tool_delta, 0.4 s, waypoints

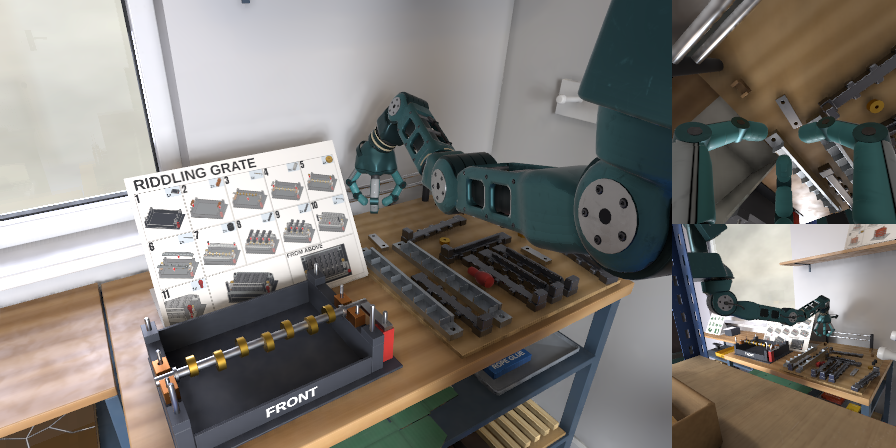R 84 459 952, 0 100 0, 80 0 -60, 38, tips 0 -29 138, 23 13 136, -23 13 136. Base. Camera 562, -1 46 89, 100 1 0

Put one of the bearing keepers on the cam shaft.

R500500540500500500501t500502499i500501501m500501501 B500500500
